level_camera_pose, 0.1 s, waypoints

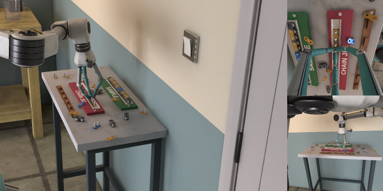R -197 722 1627, 12 99 6, -98 11 15, 7, tips 0 -9 199, 8 5 200, -10 5 199. Base. Camera 756, 1 40 92, 100 -3 0
R451680657512599506402511515007t500500500i500500500m500500500 B500500500

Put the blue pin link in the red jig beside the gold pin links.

R451679657512599506402511515016t500494500i506503500m495503500
